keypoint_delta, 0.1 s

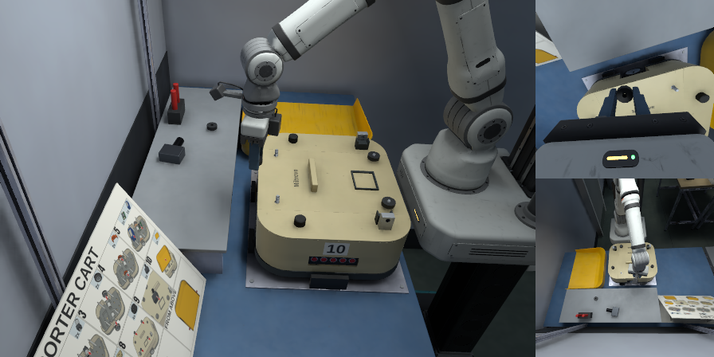R 6 559 753, -1 100 1, 20 -1 98, 28. Base. Camera 769, 4 63 78, 100 -6 0

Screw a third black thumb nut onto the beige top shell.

R535495459508500524493501471 B500500500
